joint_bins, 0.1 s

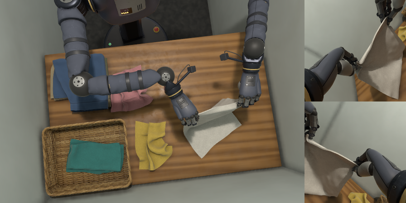R joints 92 12 -90 93 19 -67 87, 655 102 263, 57 20 -79, 78 16 61, 0, tips 13 43 124, 22 51 126, 3 51 126, -13 47 122, -27 49 109. L joints 69 65 -55 103 63 -46 12, 644 307 263, 48 -2 -88, -79 41 -45, 0, tips 15 -46 122, 22 -59 127, 3 -57 126, -13 -49 121, -28 -50 110. Torso joints 640. Base. Camera 615 -68 1169, -9 3 -100, 31 95 0

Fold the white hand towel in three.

125 129 127 134 125 124 131 0 128 128 128 128 128 128 128 128 128 128 128 128 128 128 128 124 132 128 135 125 129 133 0 128 128 128 128 128 128 128 128 128 128 128 128 128 128 128 128 128 128 128
